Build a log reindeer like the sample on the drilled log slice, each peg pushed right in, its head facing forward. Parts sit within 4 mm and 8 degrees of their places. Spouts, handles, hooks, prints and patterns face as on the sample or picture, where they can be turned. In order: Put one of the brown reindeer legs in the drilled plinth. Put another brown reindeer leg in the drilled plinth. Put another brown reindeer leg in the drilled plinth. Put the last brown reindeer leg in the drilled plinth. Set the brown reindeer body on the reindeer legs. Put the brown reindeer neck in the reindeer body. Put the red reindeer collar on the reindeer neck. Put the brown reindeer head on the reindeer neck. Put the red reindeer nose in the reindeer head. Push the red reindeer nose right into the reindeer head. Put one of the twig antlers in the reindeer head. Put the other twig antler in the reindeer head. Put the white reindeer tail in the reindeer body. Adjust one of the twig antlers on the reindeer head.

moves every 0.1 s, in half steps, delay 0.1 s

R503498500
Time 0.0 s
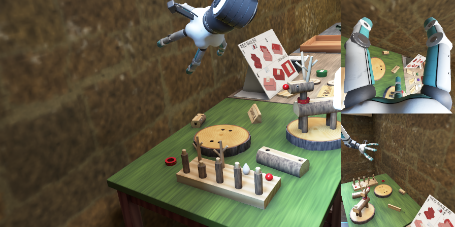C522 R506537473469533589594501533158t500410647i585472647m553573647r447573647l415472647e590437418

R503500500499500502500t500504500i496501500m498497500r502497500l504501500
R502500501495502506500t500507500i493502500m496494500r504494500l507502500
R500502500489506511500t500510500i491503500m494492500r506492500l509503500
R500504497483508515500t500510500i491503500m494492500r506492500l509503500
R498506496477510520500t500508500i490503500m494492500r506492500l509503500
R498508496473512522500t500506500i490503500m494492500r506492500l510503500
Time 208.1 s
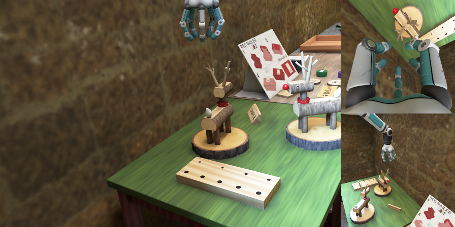C522 R516543517493600504435498424059t500462647i536488647m522531647r478531647l464488646e602433474

hold
hold
hold
hold
hold
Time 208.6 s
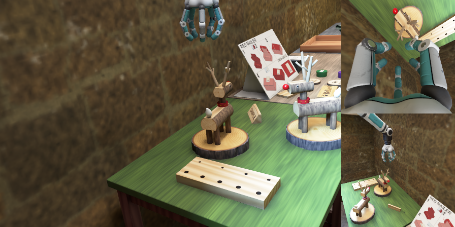C522 R516543517493600504435498424059t500462647i536488647m522531647r478531647l464488646e602433474

hold
hold
hold
hold
hold
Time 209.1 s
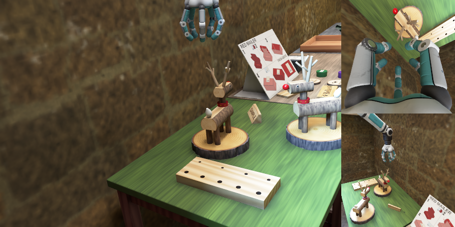C522 R516543517493600504435498424059t500462647i536488647m522531647r478531647l464488646e602433474

done
